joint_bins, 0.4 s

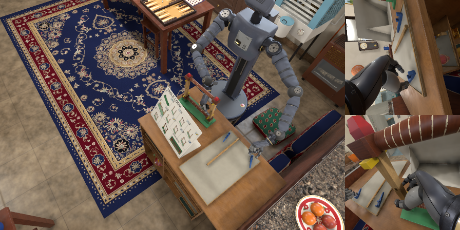R joints 62 4 -76 70 32 -32 99, 627 206 151, 1 82 -58, 100 -2 0, 31, tips 15 15 124, 15 78 126, 6 44 75, -10 40 66, -21 39 59. L joints 48 67 -71 50 159 -32 -147, 609 617 49, 64 38 -67, -51 86 0, 16, tips 15 -25 124, 15 -68 125, 7 -44 75, -10 -40 66, -21 -39 60. Torso joints 686. Base. Camera 1419 583 1499, -36 -35 -87, -74 67 4

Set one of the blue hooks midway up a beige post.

128 128 128 129 128 128 128 82 128 128 128 128 128 128 128 128 128 128 128 128 128 128 128 106 113 165 111 108 120 126 42 128 128 128 128 128 128 128 128 128 128 128 128 128 128 128 128 128 128 128
